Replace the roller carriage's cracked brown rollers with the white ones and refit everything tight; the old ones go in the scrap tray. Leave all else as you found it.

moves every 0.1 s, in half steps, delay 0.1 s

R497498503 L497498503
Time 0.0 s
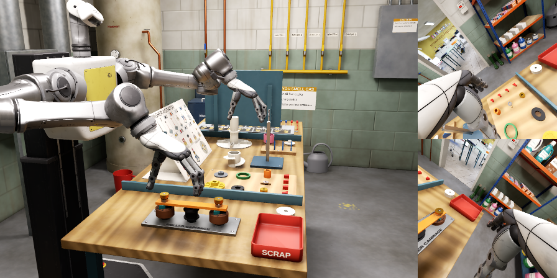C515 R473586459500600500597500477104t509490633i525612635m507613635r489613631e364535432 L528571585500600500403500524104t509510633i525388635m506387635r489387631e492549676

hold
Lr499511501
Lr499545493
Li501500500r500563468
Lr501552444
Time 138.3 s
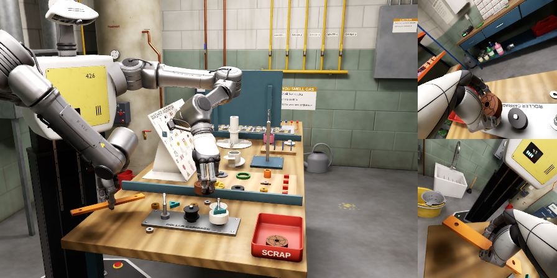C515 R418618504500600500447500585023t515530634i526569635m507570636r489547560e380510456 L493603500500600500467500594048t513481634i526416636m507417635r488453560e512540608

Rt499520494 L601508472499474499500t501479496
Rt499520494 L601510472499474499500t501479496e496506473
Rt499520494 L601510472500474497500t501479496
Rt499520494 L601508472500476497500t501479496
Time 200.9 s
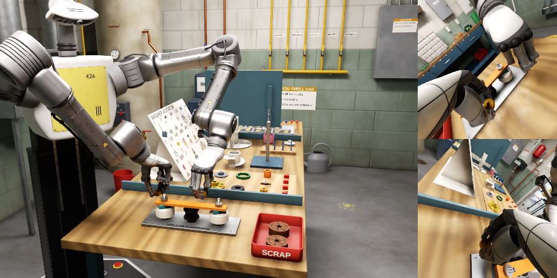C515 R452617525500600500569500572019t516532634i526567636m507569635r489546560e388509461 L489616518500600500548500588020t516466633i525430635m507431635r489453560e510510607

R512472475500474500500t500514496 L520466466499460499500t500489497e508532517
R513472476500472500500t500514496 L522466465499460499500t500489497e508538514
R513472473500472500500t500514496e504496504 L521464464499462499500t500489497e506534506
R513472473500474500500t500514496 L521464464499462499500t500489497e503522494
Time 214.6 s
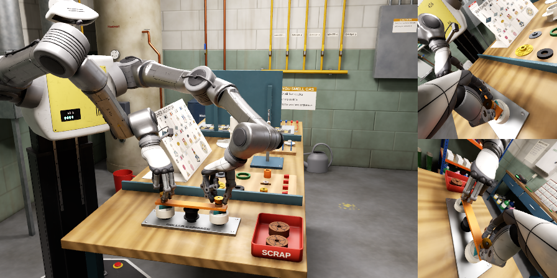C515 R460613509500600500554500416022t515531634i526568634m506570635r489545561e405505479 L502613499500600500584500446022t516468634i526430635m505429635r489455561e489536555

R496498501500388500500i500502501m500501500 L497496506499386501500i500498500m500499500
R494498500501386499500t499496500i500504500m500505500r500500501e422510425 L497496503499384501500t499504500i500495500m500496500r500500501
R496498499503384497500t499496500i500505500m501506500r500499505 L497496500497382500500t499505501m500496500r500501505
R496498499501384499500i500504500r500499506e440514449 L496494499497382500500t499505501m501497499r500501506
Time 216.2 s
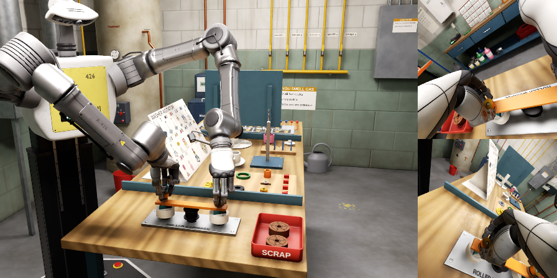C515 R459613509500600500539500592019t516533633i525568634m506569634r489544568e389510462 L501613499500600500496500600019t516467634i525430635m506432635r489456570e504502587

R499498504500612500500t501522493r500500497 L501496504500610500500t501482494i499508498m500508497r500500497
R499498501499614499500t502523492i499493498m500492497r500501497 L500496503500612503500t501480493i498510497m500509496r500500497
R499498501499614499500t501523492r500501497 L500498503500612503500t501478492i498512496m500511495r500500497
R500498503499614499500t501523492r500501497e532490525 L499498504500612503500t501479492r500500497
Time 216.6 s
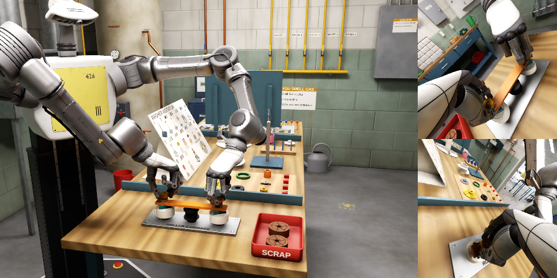C515 R459613509499600500594500535019t516533633i526567634m506569634r489544564e384505460 L501613499501600500570499572018t516465633i526430635m507431635r489456566e509521592

R500498503499612499500t501523492 L497498503501612501500t501480493i498513496r500499497
R500498503497612500500t501523492r500501498e568498554 L497498503501614499500t501480493r500499497
R500498503499614501500t501523492e575500564 L499498504501614499500t501480493
R500498503497614500500t501522492r500501499e578500575 L497498506503612497500t501479493r500499498
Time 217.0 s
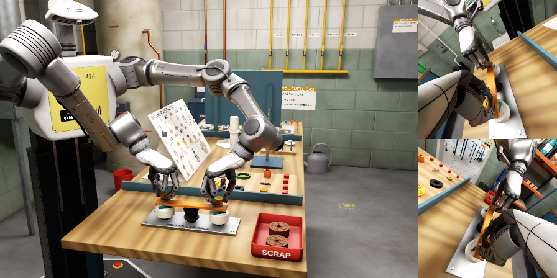C515 R459613509500600501590501456018t516533633i526567634m506569634r489546561e392504466 L502613499500600499600500498018t516465633i526430635m507431635r489455562e502532573

R500498503497612500500t501521493 L497498506503612497500t501480493i498512496
R499498504496584501500t500510497i499496499m500496498 L497496506503584497500t500490497i499505498m500505498
Rt500499500i500499500m500499500 Lt500499500i500499500m500499500r500501501
R500498503499480501500i500501500m500501500e494496494 L498496507501480499500t500500499
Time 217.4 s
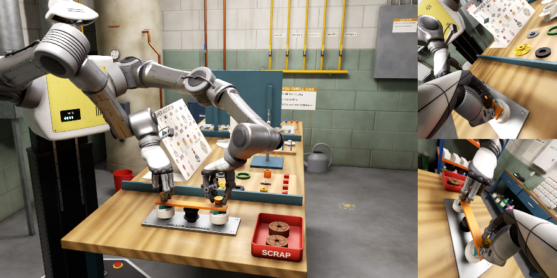C515 R460613509500600500542500409019t516533633i526568635m506570634r489546560e405505479 L501613499499600499577500436019t516466634i526431635m507432635r489455561e489537555

R499498501500428500500t500499500 L500498508501428499500t500500499i500499500m500499500
R497498503500396500500i500501500m500501500e440492438 L498498507501396499500i500499500m500499500e555486575
R496500501500386500500t500499500i500502500m500501500 L499498504500384500500t500499500i500497500m500499500
R496498499501386499500t500497500i500504500m500504500e425502431 L497496503499382501500t499503500i500496500m500497499
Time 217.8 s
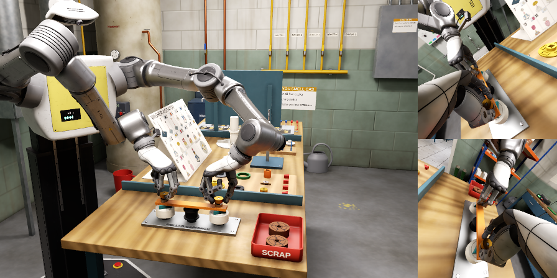C515 R460613510499600499582500443023t515530634i526569635m506571635r489546560e400504474 L502614500501600501598499483023t516468633i526429635m507428635r489456562e496535563

R496498499503386500500t499497500i500503500 L497496503497382500500m500497499
R496498499503384500500m500502500 L497494503497382500500
R496500499503384500500 L496494501496384501500m500500501r500500501
R494498497501384499500m500499500 L494494500496384501500t500502501r500501505
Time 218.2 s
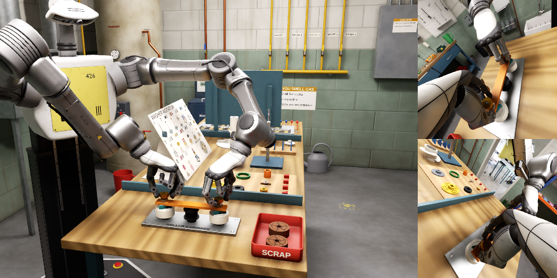C515 R460613510499600499598501522029t515527634i526572635m506574635r489546560e386504462 L502614500502600502579498561029t515471633i526425635m507425634r489456562e507527585

R494498497503386500500i500502501m501501501r500498507 L494494500496384501500t499503501i500499501m500499501r500501508
R497498497503386500500t500503501i500499501m501498501r500497511e521534505 L493494498496384501500t500499501i500502501m500502500r500501508
R497498497503386500500t501504500i500497500m500496500 L492494500496384501500t501496500i500504500m500505500
R496500496501414501500t500501500i500495500m500495500 L496492501497412500500i500506500
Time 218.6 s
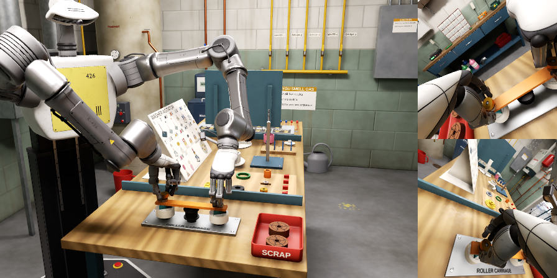C515 R460613509501600499550500586028t515528634i526572636m507573636r489543569e386507460 L501614500500600501509499600030t515472634i526426636m507426635r489457570e508512593

R497498497501458501500t500498500i500495500m500495500 L500492503499456499500t501496500i500506500m500505500
Rt500503500i499499500m500499500 Li500505500m500505500
R499498501t501512498i499497499m500496498r500500498 Lt500501500i499502499m500501500
Rt502521494i498493497m499492496r500500497 Lt500491498i498507498m500504498r500499498
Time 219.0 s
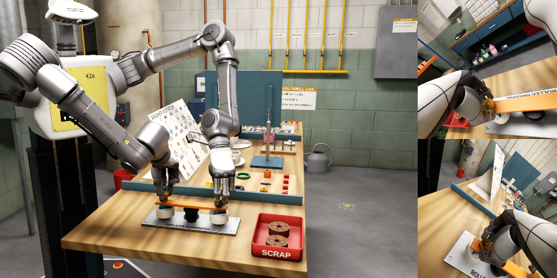C515 R459613509500600500524500597023t515530634i526568635m507570636r489543571e391511463 L501613500500600500481500598021t515468634i527430636m507431636r489457571e501499584

R497498500500504500500t502524491i498489496m499489495r500500497 L497498503500502500500t501482494i498512496m500509496r500500497
R497498503500538500500t502523492r500500497 L496498501500536500500t502477492i498515496m500511495r500500497
R499498504500580500500t502523492i499488496m500488495r500500497 L496496501500580500500t501484495i498512497m500508497r500500497
R499496504500606500500t502523492r500500497 L499496504499606501500t501484495i498510497m500506497r500500497e547622563
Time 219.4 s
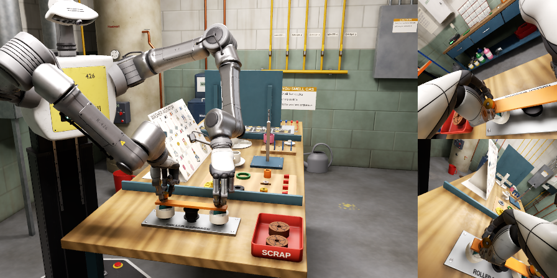C515 R459614509500600500541500591019t516533634i525567635m506569635r489543567e389510462 L501614499501600501498499600018t516467634i526431636m507433635r489457568e503502587

R499496504500614500500t502524492m500489496r500501497 L500496506499612501500t501481494i498511497m500507497r500500497
R497498503500614497500t502524492i498490497r500501497 L499496504499614501500t501480493i498514495m499509496r500500497
R497496503499614499500t502525492r500501497 L499498504501614501500t501479493m499511496r500499497
R497496503499614499500t502524492e535490528 L497498503501614501500t501480492m500511495r500499497
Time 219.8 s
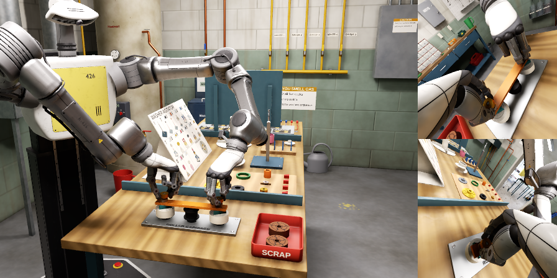C515 R459614509500600501595500533018t516533634i526567635m507568635r489544563e384505460 L502614499501600500572499570018t516465633i526430636m506432635r489456564e509523592

R499498504499614499500t501524491r500501498 L499498504501612501500t501480493i497515495r500499497
R499498504499614499500t501524491e568500554 L499498504501612501500t501481493r500499498
R500498503499614501500t501524491r500502499e578498569 L499498504501614499500t501481493
R500498503499614501500t501523492 L497498506503614497500t501480493r499498499
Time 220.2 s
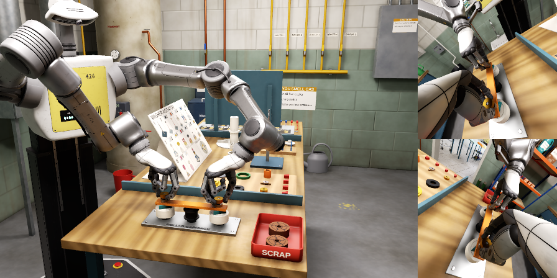C515 R459613509500600502588500452018t516533634i526567635m507569635r489545561e393504467 L502614499499600499600501495018t516465633i526430636m506432635r489455561e502533573

R500498503496612501500t501520493i498491497m499490496e569510572 L497496506503610497500t501483494i498513496m500509496
R499498504496576501500t500509498i499496499m500496499r500499500 L499496504503576497500t500492498i499505499m500504499r501500500
Rt500501500i500501500m500501500 L498496507503528497500t500499500i500499500m500499500r501501501
R500498503499470501500t500499500 L498496507503468497500t500499500i500499500m500499500
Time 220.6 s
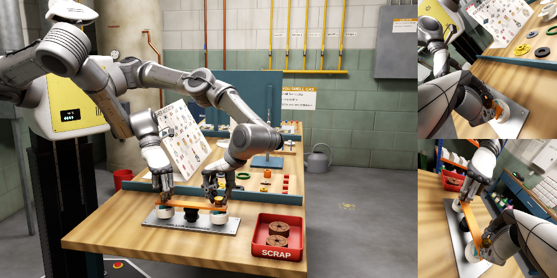C515 R459613509500600500542500409020t516532634i526568635m507569635r489546560e406505480 L501614499499600499577500436019t516467634i526430636m506432635r489454561e489538555

R500498503500418500500e458492454 L498496507501420499500t500499500i500498500m500499500
R499498501500392500500t500499500i500501500m500500499 L498498507501392499500t500499499i500498500m500499500
R496498501500386500500t500499500i500502500m500502500e426500426 L499498504499384499500t500500499i500497500m500499500
R494500500501384499500t499496499i500506500m500506500r500499502e424508429 L496496501497384500500t499505499i500495500m500496499r500501502e563468609
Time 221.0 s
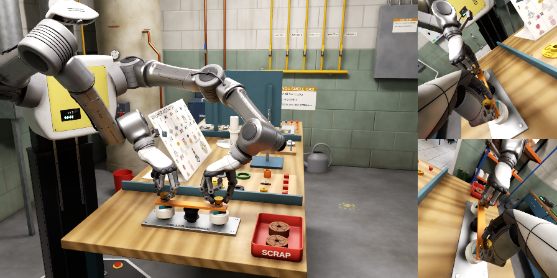C515 R460613510499600499584500446024t515530634i526569635m507571635r489546560e399503473 L502614500501600501599499487023t516467634i526428636m506428636r490454561e497536565

R494498500501384499500t499495499r500499506 L496496501499384501500t499506501i500496500m501497499r500502505
R494498497503384500500t499497500i500504500m500503500r500498508 L496496501499384501500i500498500r500501506
R494500497503384500500r500499506 L496496501496384501500r500501506
R494498497503386500500r500499505 L494494500496384501500t500501500m500501500r500500505
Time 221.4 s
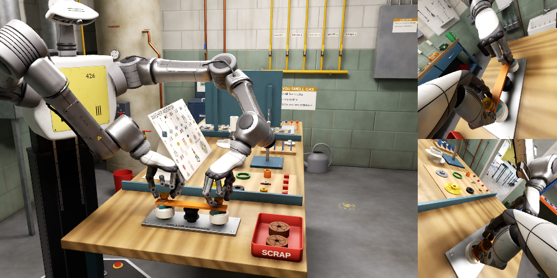C515 R460613509499600499597501526033t514526634i526574635m507576635r489544567e386504462 L502614500501600502577498564033t515473634i526424636m507424635r490456567e508528587

R496498499503386500500t500501500m500499500 L493494498497382500500t500498500i500502500m500501500
R497498497503384500500t501504500i500496500m500496500r500500502e528538509 L492496497497384500500t501495500i500506500m500504500
R496498496503388500500t501505500m500495500 L492494497496388501500i500506500m500504500
R494500494501424501500i500496500m500495500 L496494501497422500500t501495500i500506500m500504500
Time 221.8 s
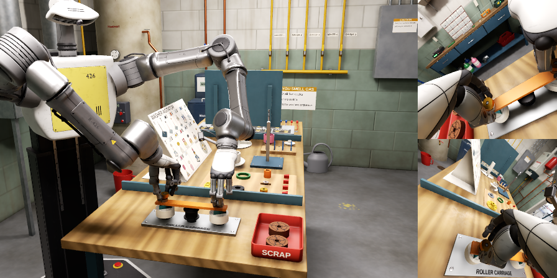C515 R459613509500600500547500588029t515528634i526573635m507573635r489543571e386508461 L501614500500600501506499600027t515470634i526428636m507426635r490456571e508511593

R499498499500468500500t501503500i500496500m500495500 L501492504t501496500i500505499m500504500
Rt501503500i500496500m500498500 Lt500501500i500501499m500504500
R500498503500504500500t501503500i500496500m500501500 L500496503499504499500m500505500
R499498501500538500500t500506498i499498499m500497498 L494498500500538500500t501492498i499507499m500503499
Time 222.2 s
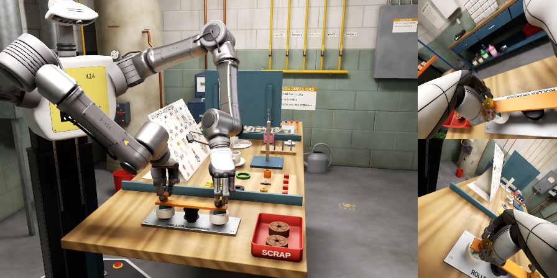C515 R459613509500600500525500597022t515530634i526568635m507570635r489543571e391511463 L501613500500600500482500598023t515468634i526429636m507430635r490456571e501499584

R497498503500582500500t501516495i499495498m500492497r500500497 L494498500500580500500t502481495i498512497m499507497r500500497
R497498503500606500500t502523493i498491497m500489496 L501498507500604500500t503473491i498514496m499511495e547628563
R497498503500612500500t502524492i498490497m499489496r500500497 L504498507500612500500t503474490r500500497
R497498503501614499500t502524492r500500497 L501498501499614501500t502477492i497514496m500512495r499500497
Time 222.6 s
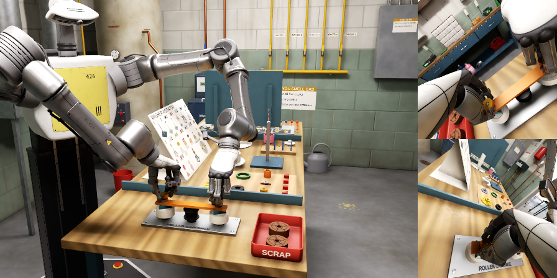C515 R459614509499600500574500567019t516532634i526567635m507568635r489543569e385507460 L501613500501600501539499592017t516465634i526432636m506430635r490456568e509515595

R497498503501614499500t502523492r500500497 L501498501500614503500t501478492m500513494r499500497
R497498503499612499500t502523492r500500497e538488530 L500498503501612501500t501479492i497514495r500500497
R499498504497612500500t502523492r500501497 L499498501501612501500t501479492r500499497
R499498504497614500500t501522492r500501497e572494561 L499498501500614500500t501479492r500499497
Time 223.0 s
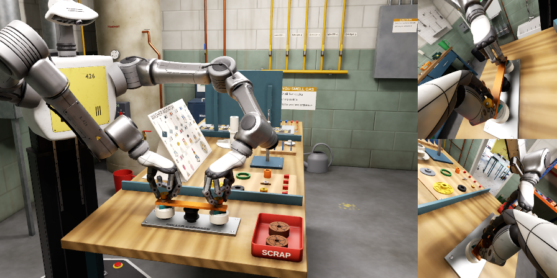C515 R459614509500600501600500491018t516533634i525567635m506568635r489543565e387504462 L502614500500600500594500534017t516465634i526432636m506430635r489456564e507530585

R500498503499614501500t501523492r500501497 L497498503501612499500t501478492r500499497
R500498503499614501500t501522492e575504572 L497498503503612497500t501478492r500499498
R500498503497610500500t501519493i499492497m500491496r500501499 L497498503503610497500t501481494i498511497m500511496
R499498504496574501500t500508498i499497499m500496499 L497496506501576499500t500492498i499505499m500504499
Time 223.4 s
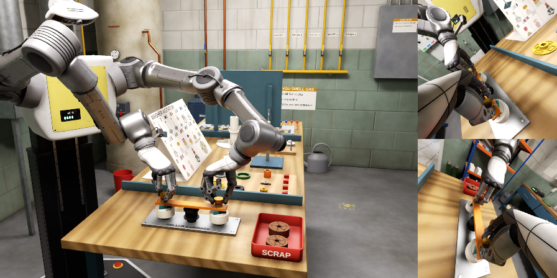C515 R460614509500600501561501421018t516533634i525567635m506568635r489545562e401504474 L502614499500600499589500455017t516465634i526432635m506430635r489455561e495537562

R499498504499528501500t500501500i500501500m500501500r500500501 L497496506501528499500t500499500i500499500m500499500r500501501
R500498503499470501500t500499500r500499501e488492487 L497498506501468499500t500500499
R497498503500420500500i500501500 L497498506501418499500i500499500m500499500
R497498503500392500500t500499500m500501500e438492435 L497498506500392500500t500500499i500499500m500499500
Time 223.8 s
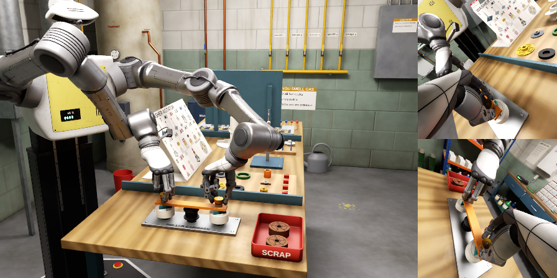C515 R460614509500600500557500418022t515531634i526568635m506570635r489545562e405505479 L502614499500600500586500449022t516468634i526431635m505429635r489455562e490538556

R496498501501386499500t500498500i500502500m500502500 L497498503499384501500t500501500i500497500m500498500e566476603
R494498500501384499500t499496500i500505500m500505500r500500502 L496496501499382501500t499506500i500494499m501495499r500500502
R494498500501384499500t499496500m501505500r500499505e429510438 L496494501499382501500i500495500m501495499r500501505
R496498499501384499500i500504500m501503500r500499506 L496494501496382501500t499505500m501496499r500501506
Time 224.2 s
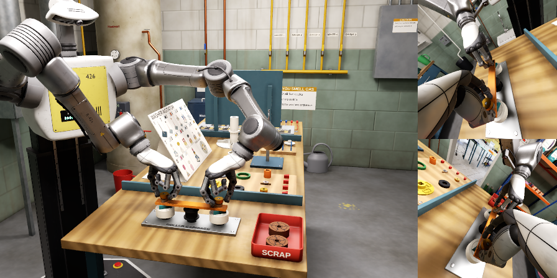C515 R460614510500600499599500485029t515528634i526572635m506574635r489544564e392503466 L502614500502600502596498528029t515471634i526427635m506424635r489455563e504533576

R496500499503386500500r500499506 L496494501496384501500m501500500r500501506
R496500496503386500500r500500504 L494494503496384501500m500502501r500500504
R496498496503386500500t500501500 L493494498496384501500t500500501i500501500m500500501r500500503
R496498496503384500500t501505500i500497500m500496500 L492494497496384501500t501496501m500502501
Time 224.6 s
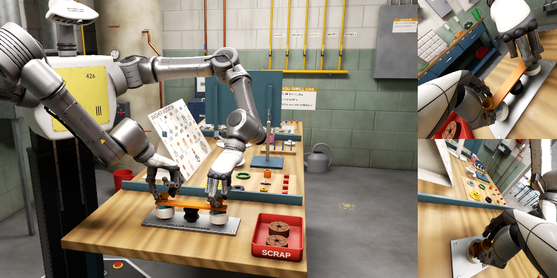C515 R459614509500600499578501562033t515526634i526575635m507576635r489543570e384506460 L502614500501600502545498589034t515474634i526424636m507423635r489457570e510523594

R497498497501388501500t501504500i500493500e545542521 L489494497496386501500t501493501m500505500
R497498497501422501500t501504500i500496500m500496500 L494492500497420500500t501495500m500509500
Rt500499500i500496500m500495500 L501492501499464499500t501495500m500506500
Ri500497500 Lm500506500
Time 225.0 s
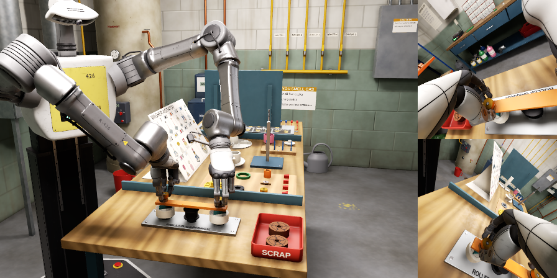C515 R459614508500600500525500597024t515530634i526570635m507572635r489543571e390512462 L501614500500600501482499598025t515468635i526426635m507429636r489457571e502500584

R499498504500500500500t500503499i500498500m500498499 Lt500495499i499503500m500502499
R499498501t501513497i499496499m500496498r500500498 Lt501489496i499506498m500505497r500500497
R497498500500510500500t502522493i498492497m500492496r500500497 L494498500500510500500t501490496
R499498501500550500500t502521494r500500497 L493498498499550501500t501488496i499506498m500506497r500500497
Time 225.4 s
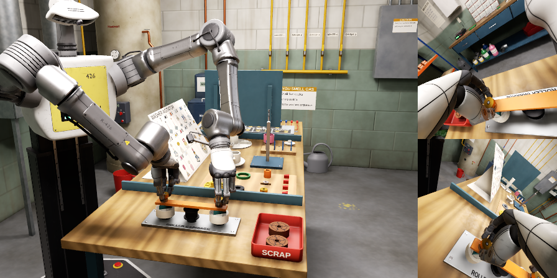C515 R459614509500600500525500597020t515531634i525567635m507569635r489543570e391512463 L501614500500600501481499598019t516465634i525427635m507431635r489457569e501498583

R499498504500590500500t501520494i499491497m499491496r500500497 L494496500499590501500t501486496i499507499r500500497e561626586
R499498504500610500500t501521493r500500497 L500496506500610500500t501481494m500507497r500500497
R497498503500614497500t502523492r500500497 L500496503499614501500t502480493i499507499m500509497r500500497
R496496501500614497500t502524492i498490497m500490497r500501497 L499498501499614501500t502478492i499509497m500511496r500499497
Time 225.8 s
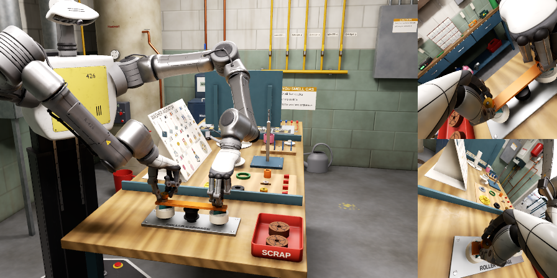C515 R459614509499600500578501563019t516532634i525566634m506568634r489543566e384507460 L501614500501600501543499590019t516464634i525428635m506431635r489457566e509517595

R497496500499614499500t502524492r500501497 L497498503499614501500t501478492i499511497r500499497
R499498501500614500500t502523493m500489496r500501497 L497498503501614501500t501479492r500499497
R500498503499612499500t501523492e561494549 L496496504503614500500t501479492m500512495
R499498501497612500500t501523492r500501498 L496498504501614499500t501479492r500499498
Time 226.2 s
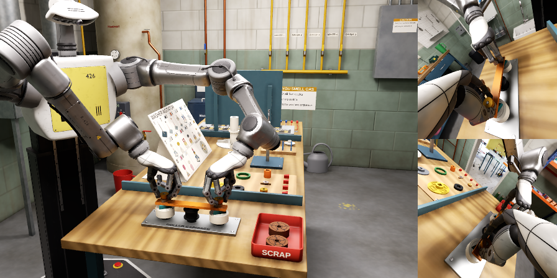C515 R459614509500600502599500485018t516533634i525567635m507568635r489545562e387504463 L502614499500600499596500529018t516464633i526429635m506430635r489455562e507532583

R499498504497614500500t501523492e579498574 L496498507501614499500t501479492
R500498503499614501500t501523492r500502499 L496496507503614497500t501479492i498509497r500498499
R497498503497604503500t501516495i499493498m499492497r500501500e564512566 L496496507504604496500t501484495i499506498m500508497r500499500
R497498503497562503500t500505499i500498499m500498499r500499500 L496496507504564496500t500495499i500501500m500502500r500501500
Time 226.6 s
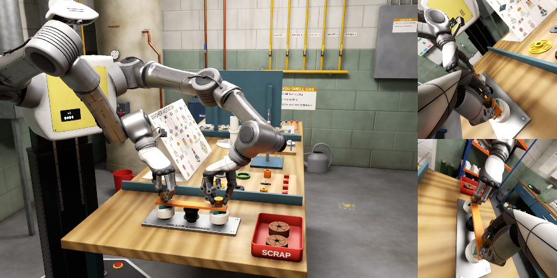C515 R460614509501600502557501418018t516533634i525566635m507568635r489546560e402504476 L502614499499600498587500450018t516465634i526430635m506431635r489454560e494539561

R499498504497510500500t500499500i500501500m500501500 L497496508503512497500t500499500i500499500m500499500
R499498504499452499500e479494478 L497496508503452497500t500499499i500498500m500498500
R499498501500410500500t500499500i500501500 L500498508503408497500t500499499i500498500
R499498501500390500500m500501500e433496431 L498498507501390499500i500498500m500498500e565484590
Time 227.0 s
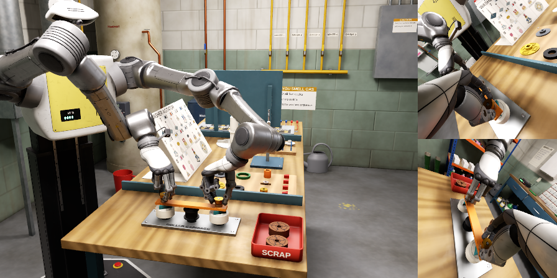C515 R460614509500600500561500421023t515531634i526569635m507570635r489545560e405504479 L501614499500600500589500455023t515468634i526429635m506430635r489455560e491539557

R496498501500384500500t500497500i500503500m500503500 L499496504500386500500t500500499i500496500m500496500
R496498501500382500500t499495500i500506500m500506500r500499504e425508431 L497494503500384500500t500502500m500495500
R496498499501384499500t499496500m500504500r500499506 L497496503497382500500
R496498499503384500500r500500507 L497496503497382500500t499504500i500500501m500499500r500501503
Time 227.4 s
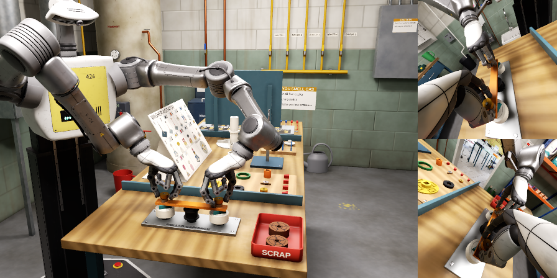C515 R460614510500600499600500491031t515527634i526573635m507575635r489544563e391503466 L501614500501600501594499534028t515469634i526425635m506425635r489455560e504534578

R494500497503384500500r500499506 L496496504497384500500t499504500m501501500r500501506
R496498496503384500500r500499505 L496496504497384500500m501501500r500500507e510432554
R496498496503384500500t500503500i500499500m500498500 L494496503497384500500t500499501i500502500m501501500r500501508
R496498496503384500500t501505500i500496500m500495500e531542509 L492496500499386501500t500497501i500505500m500505500
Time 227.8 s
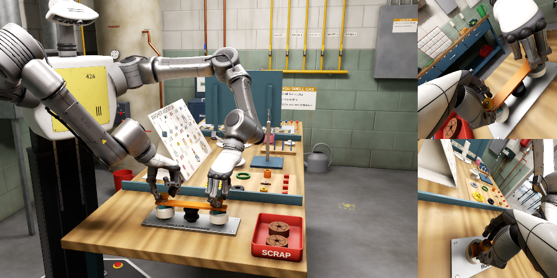C515 R460614509500600499574501567033t514526634i526575635m507575635r489543570e384506460 L501614500501600501539498592032t515473634i526425636m507425635r489456567e510523595

R494498497503396500500 L493494498497396500500t501496500i500506500m500505500
R496500496501436501500t500499500i500496500m500495500 L500492503497434497500t501495500i500506500m500505500
R496498499500478500500i500496500m500495500 Lt501495500i500505500m500505500
Ri500496500m500499500 L501496507499498499500t500495499i499503499m500502499
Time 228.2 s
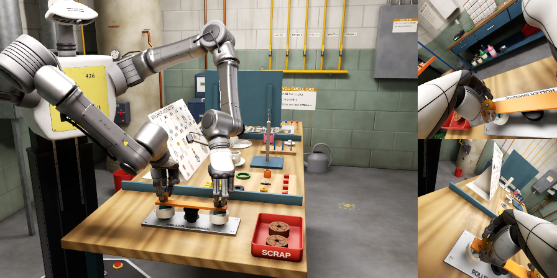C515 R459614509500600500525500597025t515528634i526570635m507570635r489543571e390512463 L501614499500600500481500598022t515469634i526431636m507430636r489457571e501499583

R500498503500512500500t500504499i499500500m500499499 L499498504500512500500t501487496i498508497m500506497r500499498
R499500501500552500500t501513498i499497499m499495498r500501498 L496498501501552501500t502479492i497513495m500511495r500500497
R496500501500590500500t502522494i499492497m499491496r500500497 L497498503500590500500t502478492i498514495m500512495r500500497e559632585
R497498503500610500500t502525492i499489496m499489495r500500497 L504496507499608499500t502476491m500513495r500500497
